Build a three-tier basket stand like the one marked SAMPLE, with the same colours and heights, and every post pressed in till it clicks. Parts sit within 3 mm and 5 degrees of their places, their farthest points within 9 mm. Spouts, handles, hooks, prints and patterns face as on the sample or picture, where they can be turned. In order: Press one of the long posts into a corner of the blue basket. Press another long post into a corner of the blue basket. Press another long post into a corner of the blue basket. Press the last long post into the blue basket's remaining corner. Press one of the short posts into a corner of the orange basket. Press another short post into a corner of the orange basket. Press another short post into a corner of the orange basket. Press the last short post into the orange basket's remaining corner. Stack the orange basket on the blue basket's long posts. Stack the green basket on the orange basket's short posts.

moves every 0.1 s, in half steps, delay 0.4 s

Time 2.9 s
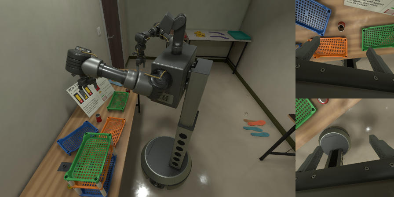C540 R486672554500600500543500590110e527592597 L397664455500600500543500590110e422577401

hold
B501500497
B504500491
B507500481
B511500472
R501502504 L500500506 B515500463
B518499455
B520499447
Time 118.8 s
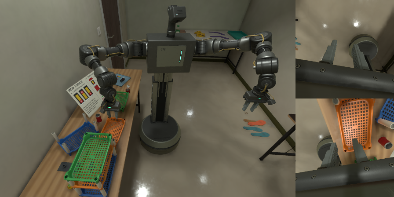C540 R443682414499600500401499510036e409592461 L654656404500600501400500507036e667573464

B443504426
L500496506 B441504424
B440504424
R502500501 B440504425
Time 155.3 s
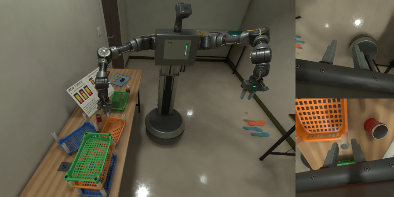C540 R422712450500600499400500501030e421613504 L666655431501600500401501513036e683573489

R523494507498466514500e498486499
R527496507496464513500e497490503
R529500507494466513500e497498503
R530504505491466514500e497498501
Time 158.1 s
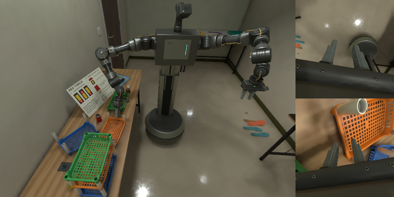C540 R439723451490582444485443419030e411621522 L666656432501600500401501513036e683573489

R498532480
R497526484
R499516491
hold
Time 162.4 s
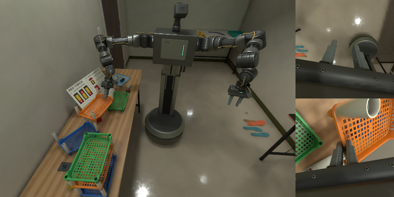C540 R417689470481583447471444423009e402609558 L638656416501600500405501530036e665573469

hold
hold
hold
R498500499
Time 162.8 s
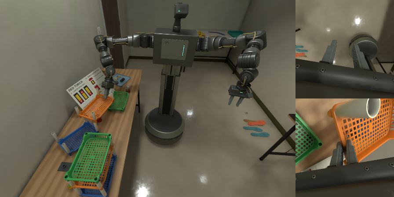C540 R417689470481583447471444422009e402609557 L638655416501600500405501530036e666573469

R493500489498502499500
R485500474500506500500
R472498449499510502500
R460498427499514502500
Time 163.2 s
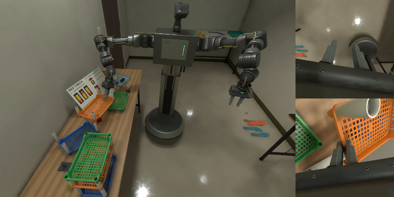C540 R418689470480582447471443423009e402609558 L639656416501600500405501530036e666573469

R452500413497518501500
R447502408497518501500
R446500407497518501500e531498415
R446498407497520501500
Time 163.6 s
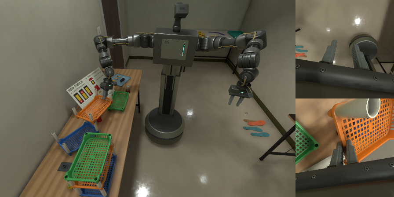C540 R414689465478583448468444424009e403609553 L639655416501600500405501530036e666573469

R450496413497520501500
R454500420499516502500
R466500441499512502500
R477498461497508501500
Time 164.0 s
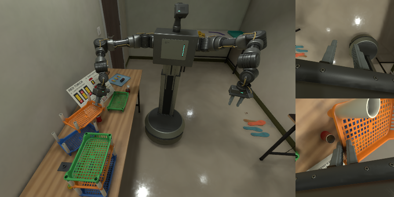C540 R404690446472583451459444428009e408609536 L639656416501600500405501530036e666574470

R489498482
hold
hold
R499498502
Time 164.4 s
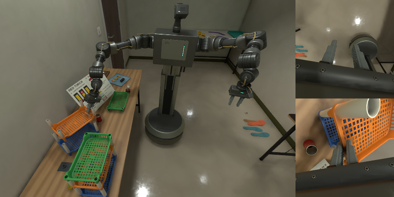C540 R394690430467583455450444434009e416611519 L639656416501600500405501530036e666574470

hold
R500504500499500502500
R500514500499502502500
R497522501
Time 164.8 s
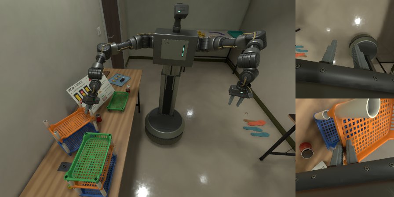C540 R393690428466583455449444435009e418611517 L639655416501600500405501530036e666574470

R498526499
R500524500
R500520500
R500516500
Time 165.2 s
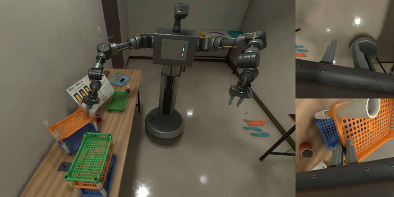C540 R393692428465582455449443435009e418612517 L639656416501600500405501530036e666574470

R501516503
R501512503
R500504500
hold
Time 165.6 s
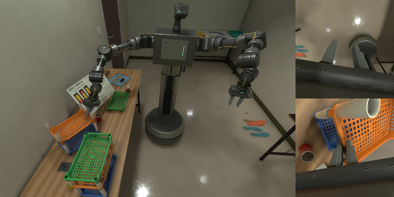C540 R392697428465582456449443435009e419615516 L639656416501600500405501530036e666574470

hold
R500500500502500501521
hold
hold
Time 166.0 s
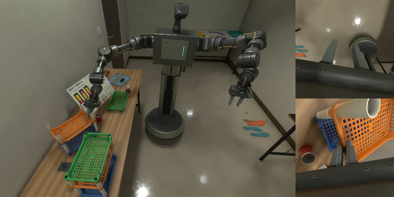C540 R393699428465582455449443435009e419617516 L639655416501600500405501530036e666574470

hold
hold
hold
hold
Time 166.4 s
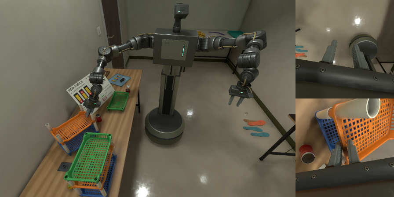C540 R393699428465583456449444435022e419617515 L639656416501600500405501530036e666574470

hold
R502498501
R505488506
R510476514e489478513
R516462522e482472524
R521458528500498500500e476466530
R525470533503492499500e476480534
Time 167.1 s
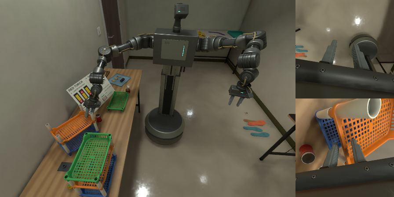C540 R393699428465583456449444435030e419617515 L639656416501600500405501530036e666574470

R528484532506484495500e479484533
R533504536511474493500
R538514539513468493500
R539518544513464492500
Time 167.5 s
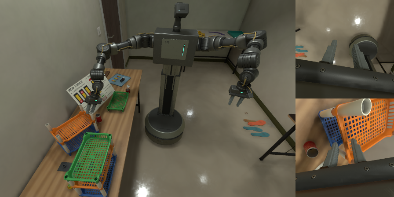C540 R396693432465583456450444435030e416611520 L639656416501600500405501530036e666574469

R540516544513464492500
R540516546514466494500
R540516546516466497500
R538516546516464497500
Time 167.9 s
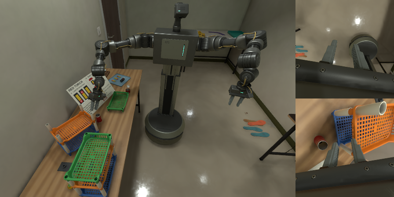C540 R403692439475586456460449424030e412609527 L639656416501600500405501530036e666573469

R538518546516464497500
R539518548516464497500
R539516548515464499500e496490505
R537516548515466500500
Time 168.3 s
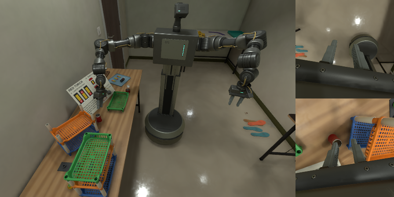C540 R411695448489591461478459411030e409609532 L639655416501600500405501530036e666573469

R537516548516466501500
R535518547516466503500
R536516545516464503500
R535516547516464503500
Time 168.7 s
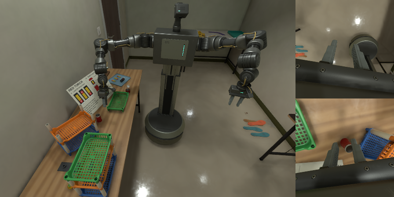C540 R419699458500595469502469405030e408608535 L639655416501600500405501530036e666573469

R535514549515464505500
R535516549515466507500
R534516546513466506500
R534516546513466506500
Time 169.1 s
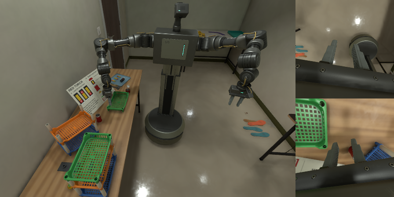C540 R427703468505598481527480406030e408607534 L639656416501600500405501530036e666573469

R533514548514464509500e509496480
R534514546513464511500e513496473
R532514546512464510500e512496475
R530514543510466509500
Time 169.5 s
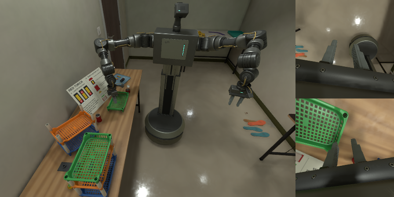C540 R434706478504600492550491414030e409608532 L639655416501600500405501530036e666573469

R530516543509466511500
R528516543511466512500
R526516538508466513500
R523516533508464513500
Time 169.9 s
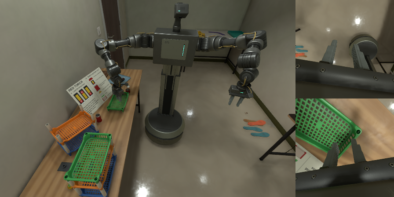C540 R441709487498600501571502430030e411607528 L639655416501600500405501530036e666573469

R521514532508464513500
R520516529507466513500
R519518527504466514500
R520530529504466514500
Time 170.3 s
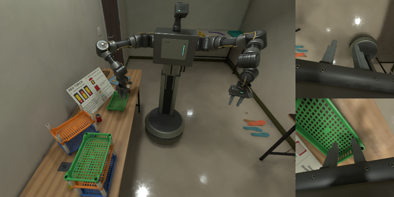C540 R447712496489599506585513450030e415609521 L639655416501600500405501530036e666573469

R522538530504470514500
R514534521501478509500
R506522508500486506500e522518478
R501512503
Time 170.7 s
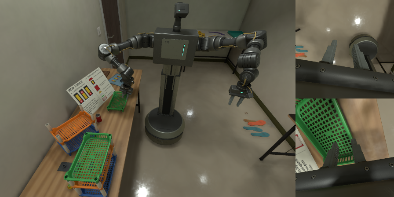C540 R451716502477597506593524473030e421612513 L639656416501600500405501530036e666573469

R500504500
R500500500500498500500
hold
R500500500500500500500
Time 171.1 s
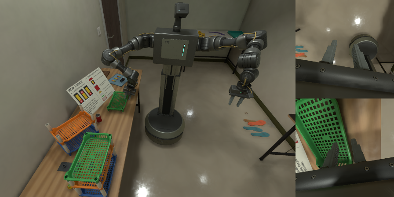C540 R454722506469595503595531490030e427619506 L639656416501600500405501530036e666573469

R498504499
R494514500
R489528503
R484542503
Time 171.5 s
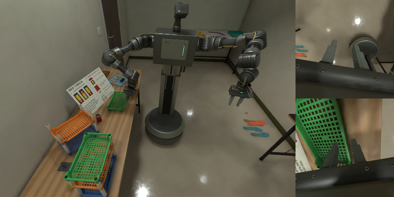C540 R454723506469595503595531492030e428619505 L639655416501600500405501530036e666573469

R483546501
R487536502
R493522502e491522516
R497508501e492512512
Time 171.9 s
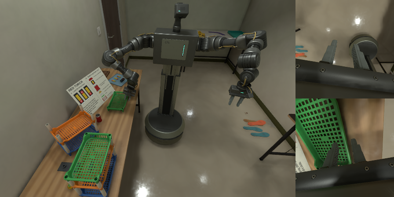C540 R453726506469595503595531491030e428621506 L639656416501600500405501530036e666573469

Re496504505
hold
R501500498500500500470
hold
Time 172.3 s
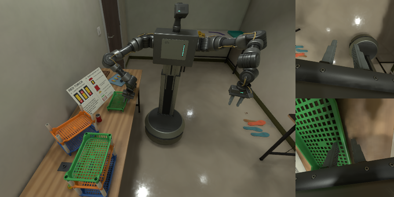C540 R450733507469595503595531491030e426627509 L639656416501600500405501530036e666573469

hold
hold
hold
hold
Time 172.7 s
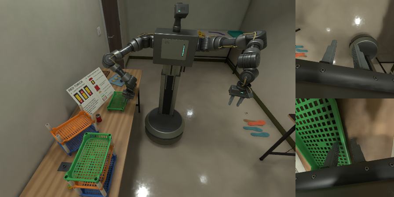C540 R450734506469595503595531491022e426628510 L639656416501600500405501530036e666573469

R501494503
R502484501
R500466500
R500450500500500500500
R500446500
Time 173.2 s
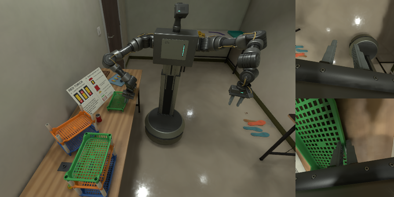C540 R450734506469595503595531491009e426628510 L639656416501600500405501530036e666573469

R499458502
R499476502
R500490500
hold
